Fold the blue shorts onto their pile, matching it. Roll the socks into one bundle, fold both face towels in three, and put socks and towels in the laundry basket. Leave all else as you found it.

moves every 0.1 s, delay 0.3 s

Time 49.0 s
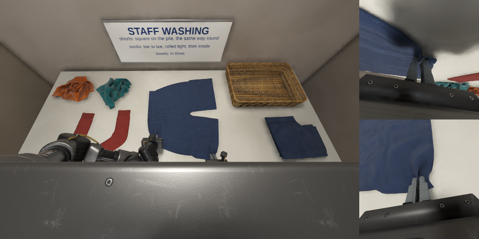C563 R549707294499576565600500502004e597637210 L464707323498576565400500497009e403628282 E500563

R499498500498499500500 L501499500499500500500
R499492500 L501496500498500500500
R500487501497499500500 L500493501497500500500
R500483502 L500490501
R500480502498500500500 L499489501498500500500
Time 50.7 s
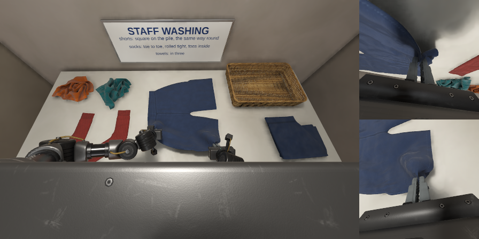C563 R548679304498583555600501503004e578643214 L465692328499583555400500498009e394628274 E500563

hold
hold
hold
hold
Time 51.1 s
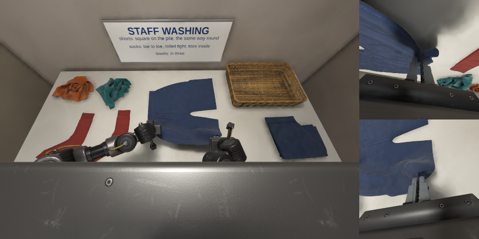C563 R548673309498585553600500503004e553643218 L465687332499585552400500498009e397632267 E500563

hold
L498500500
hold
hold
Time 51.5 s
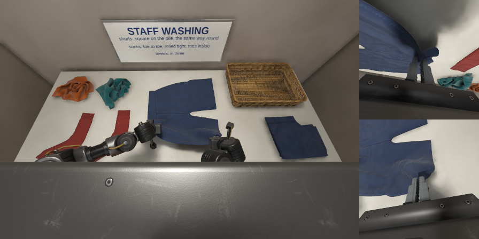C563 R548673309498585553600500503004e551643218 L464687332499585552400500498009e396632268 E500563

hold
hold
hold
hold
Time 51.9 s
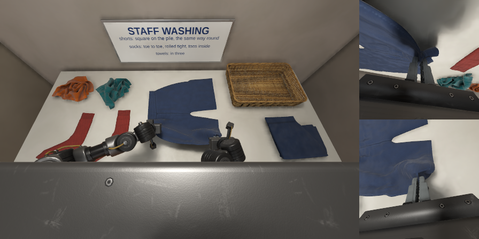C563 R548673309499585553600500503004e552643218 L464687332499585552400500498009e396632268 E500563

hold
hold
R501495502502500501500e505500497 L500498500499500500500
R501490505504499502500e514501493 L500496501498500500500
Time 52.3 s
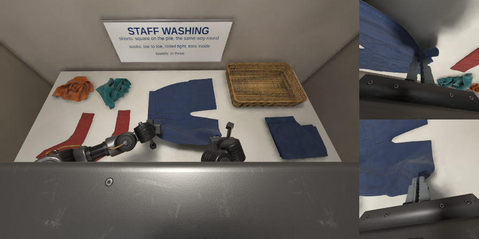C563 R548673309499585553600500503004e552643218 L464687332499585552400500498009e396632268 E500563

R501487509506498503500e521501491 L500494503498499500500
R501486512507498503500 L500493506498499500500
R500485515507498503500 L500492509
R500484518507498503500 L500492510498500500500
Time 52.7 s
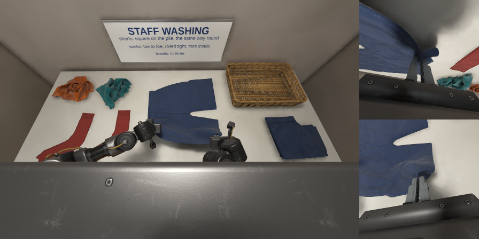C563 R548670311496583556600502504004e556643217 L464686332499586551400500498009e399634264 E500563

R499483521507498503500 L500491513
R499483523507497503500 L499491513498500500500
R499483523506497503490 L499491513
R500484523506497503500 L500491513498500500500
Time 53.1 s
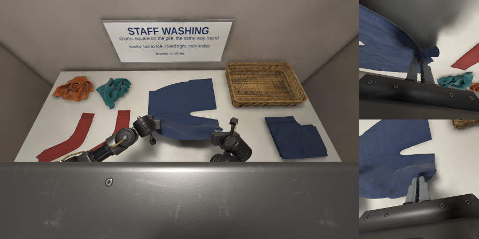C563 R548665317492577563600505506004e570644220 L464683336499587549400500497009e405638259 E500563

R499485523505498503500 L500492513498500501500
R499487523e551488539 L500493513
R498488521e534489536 L499494513498500500500
R498489520501499500500e531488534 L499495512
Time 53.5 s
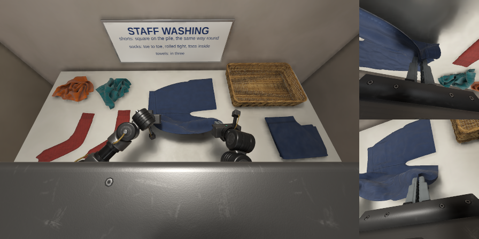C563 R548659327487572569599508510003e594642232 L464680341499589546400500498009e414642257 E500563

R497491517e529487529 L499497509498500500500
R499493514e527487524 L500496508
R500496508e517490515 L500497505499500500500
R500498502500500501500
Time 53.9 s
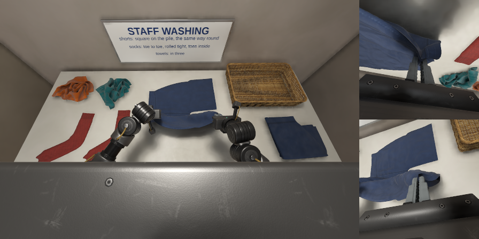C563 R548655334486571569599508511003e606638245 L464678346499590544400500498009e421643259 E500563

hold
hold
hold
hold
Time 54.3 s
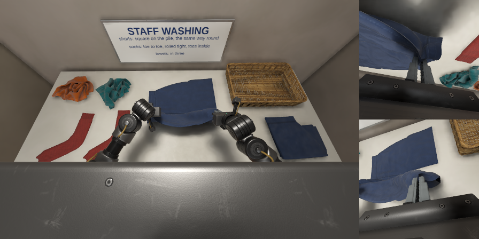C563 R548655336486571569599509511003e610635248 L464677347499590543400500498009e423643259 E500563

hold
B503500500
B513500500
B528500500
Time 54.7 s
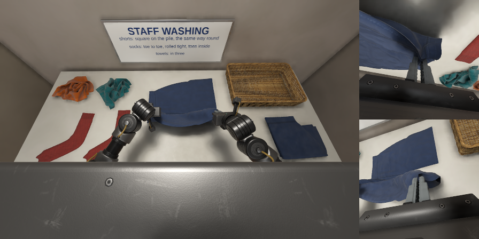C563 R548654336486571569599509511003e610636248 L464677347499590543400500498009e423643259 E500563

B543500500
B553500500
R500503506 B558500500
B559500500
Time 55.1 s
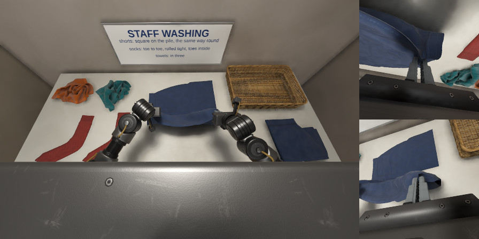C563 R548654337486570570599509511003e611636251 L464677348499590544400500498009e423643262 E500563

B554500499
B545500499
B532500500
B516500500
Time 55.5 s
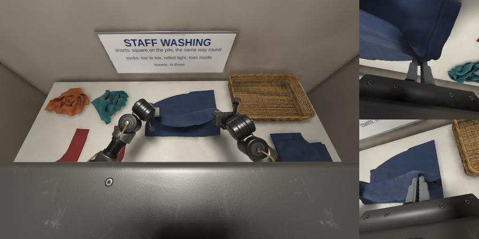C563 R548655336486571569599509511003e611635247 L464678346499590543400500498009e423643258 E500563

hold
hold
hold
hold
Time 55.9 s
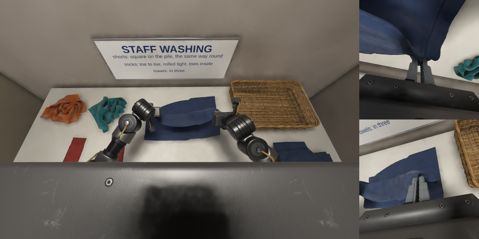C563 R548655336486571569599509511003e611635247 L464678346499590543400500498009e423643257 E500563

hold
hold
hold
hold
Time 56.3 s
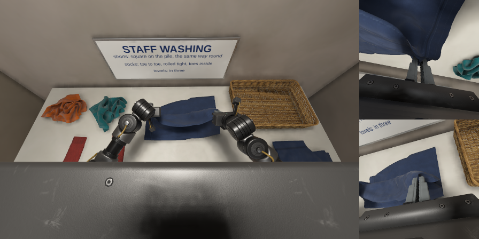C563 R548655336486571569599509511003e611635248 L464677347499590543400500498009e423643259 E500563

hold
hold
hold
hold
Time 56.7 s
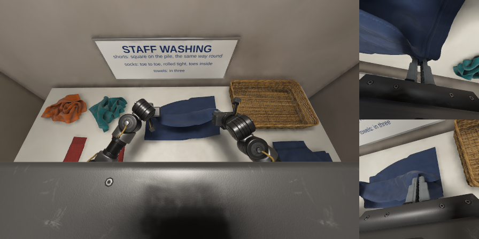C563 R548654337486571569599509511003e611636249 L464677347499590543400500498009e423643260 E500563

hold
hold
hold
hold
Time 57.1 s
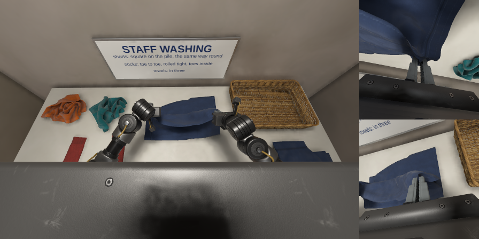C563 R548655336486571569599509511003e611635248 L464677347499590543400500498009e423643259 E500563

Re505497505
Re515489516
R500499500e524482526
Re531475535
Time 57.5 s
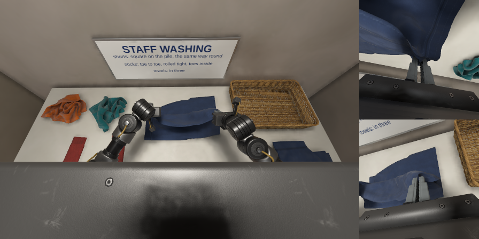C563 R548655336486571569599509511003e611635249 L464677347499590543400500498009e423643259 E500563

Re531471539
Re522475533
Re518475532
Re515475531
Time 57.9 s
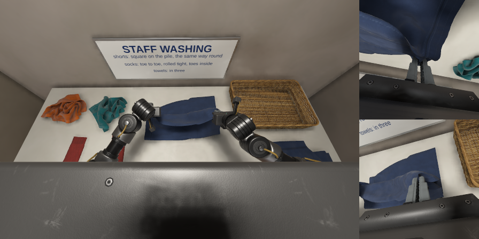C563 R548654337486571570599509511003e620628260 L464677347499590543400500498009e423643259 E500563

Re512475530
Re510475531
Re508476530
Re506476530
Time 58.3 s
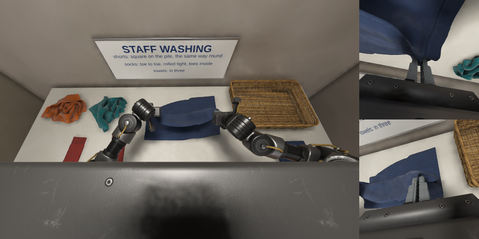C563 R548654337486571570599509511003e626618272 L464677347499590543400500498009e423643259 E500563

R496499500e500488517 L500500500499500500500
R494499502499500498500e492515489 L500500500498500500500
R498501505497502496500e485536466 L499501501496500500500
R503502508497504494500e476543460 L499501501495500500500
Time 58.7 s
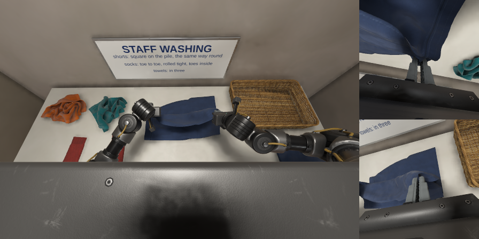C563 R547654337486570570599509511003e628610282 L464677347499590543400500498009e423643259 E500563

R506502510496505493500e470538469 L500501501494500500500
R505503511495505493500 L500502501493500501500
R503503513494505493500 L499502503492500501500
R501503515494505493500 L498503502492499500500
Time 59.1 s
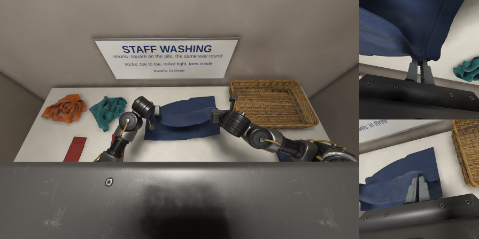C563 R547655339494574567600503507003e620625269 L464678347500593537400501498009e430644259 E500563

R500503514493505493500 L499503502491499500500
R501503514492506493500 L500503502491500500500
R501504515491506493500 L501503503490500500500
R500505516490506493500 L500503502490500500500
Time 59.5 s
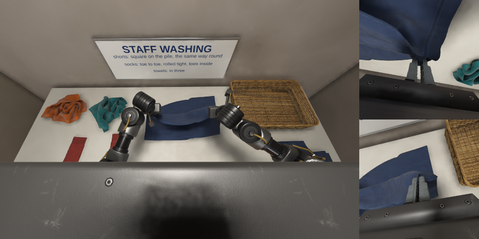C563 R548657344505580560600494501003e608632269 L463679348499596527400500497009e438643262 E500563

R500506516489505494500 L499503502489500500500
R500507516488504495500 L499503502489500500500
R500507516488504496500 L500503502489500500500
R500507516487504496500 L499503502489500500500
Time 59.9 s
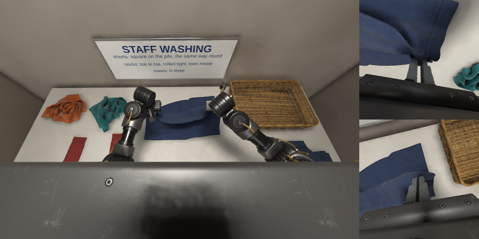C563 R548659350516586549599485495003e595635275 L463680349500599514400500497009e444641268 E500563

R500507516487503496500 L499503502490500500500
R500508515487503497500 L499503502490500500500
R500508515487502498500 L499503502490500500500
R500508515486501498500 L499503503490500500500
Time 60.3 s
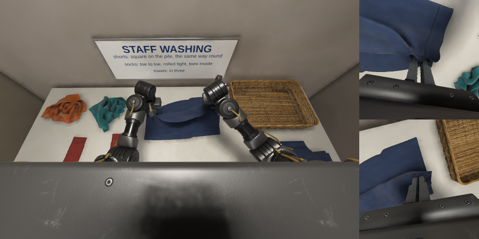C563 R548662356522592532597479493003e583635282 L463682350500600499400500497009e448638275 E500563

R500509514486500499500 L500503502490500500500
R500508514487500499500 L499503502490500500500
R500508513488500500500 L500502502491500500500
R500508513488499500500 L499502502492500500500
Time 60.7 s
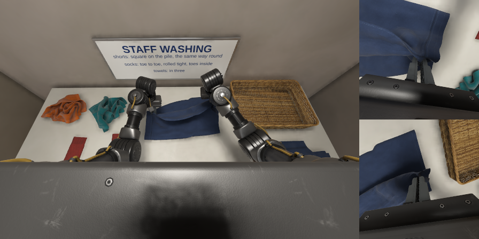C563 R548665362525596514597475496003e572632290 L463683351501599486400500497009e450634282 E500563

R500508512489499500500 L500502501492500500500
R500507510490499500500 L499502502493500500500
R500506509491498500500 L500501502494500500500
R500505508492498501500 L500501501494500500500
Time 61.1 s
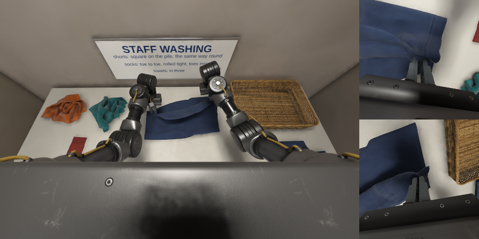C563 R548669367525597498597475500003e565626297 L463684351501597474400500497009e451630289 E500563

R500500500500500500500 L500500500500500500500
hold
L500499498
hold
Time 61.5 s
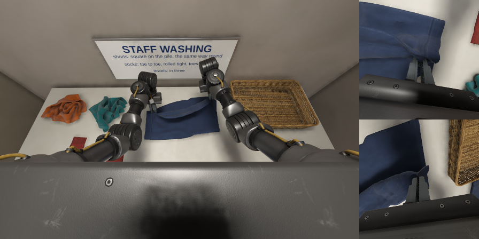C563 R548671370525596490597476504003e561622302 L463685352501595468400500497009e451627293 E500563

hold
R500500501
hold
hold
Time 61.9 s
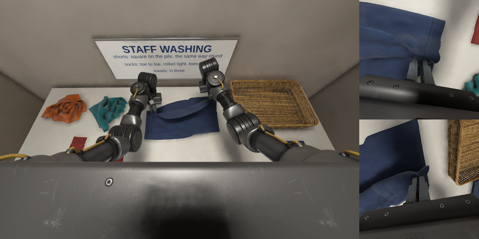C563 R548670369525597492597475503003e562623301 L463685352501595470400500497009e451628292 E500563

hold
hold
hold
hold
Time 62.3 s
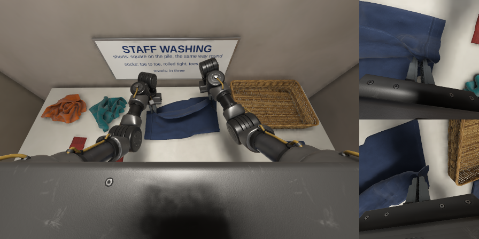C563 R548670369525596492597475503003e562623301 L463685352501595470400500497009e451628292 E500563

R500504500e500505500 L500504500e500504500
R500512499e500512500 L500512500e500512500
R500521499e500520500 L500521500e500520500
R500527500e500524500 L499527500e499524500
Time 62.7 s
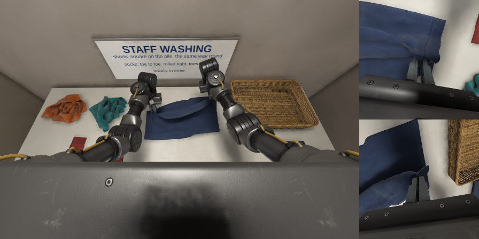C563 R548670369525596492597475503003e562623301 L463685352501595470400500497009e451628292 E500563

R500530501e500525500 L499529500e499524500
R500527500e500524500 L500527500e499524500
R500522500e500524500 L500522500e500523500
R500513499e501521500 L500514500e501522499
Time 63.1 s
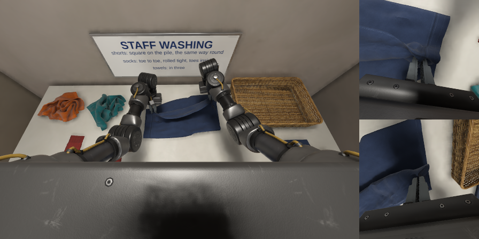C563 R548672369525596492597475503003e562623301 L462686352501595470400500497009e451628292 E500563

L500506499e501513499
R500500500
hold
hold
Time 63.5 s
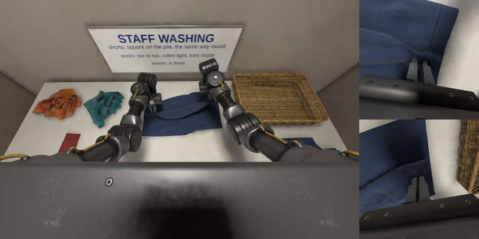C563 R548670369525596492597475503003e562623301 L462685352501595470400500497009e451628292 E500563

hold
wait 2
R500502505501500500500 L500500502
R500504510502500500500 L500501503
R500507516504499500500 L500502505
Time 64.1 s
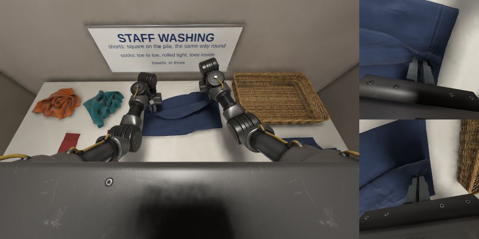C563 R548670369525596492597475503003e562623301 L463685352501595470400500497009e451628292 E500563

R500510520505499500500 L499504506
R499513522506499500500 L499504507
R499514524506499500500 L500503507
R499516525506499500500 L500503508
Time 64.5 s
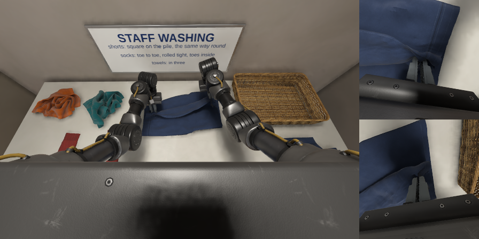C563 R548673374525597496597475502003e561621303 L463686353501595470400500497009e450627294 E500563

R500518525506499500500 L500503507
R500518524506500500500 L499503507
R499518522506499500500 L500503507501500500500
R499516519505499500500 L500503506
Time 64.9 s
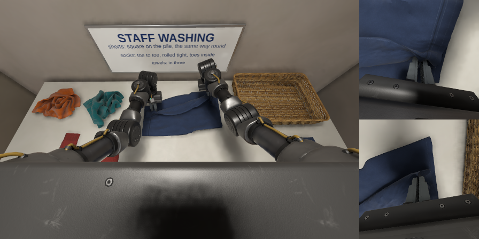C563 R548679384525597503597475501003e557615309 L462687356501595470400500497009e450625297 E500563

R500514515504499500500 L500502505
R500508509
hold
hold
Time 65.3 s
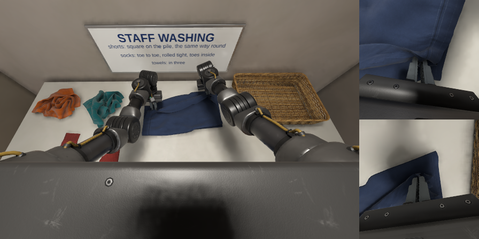C563 R547686391525596510597475500003e552606315 L462688359501596471400500497009e450623299 E500563

hold
hold
hold
R500500500500500500511 L500500500500500500510
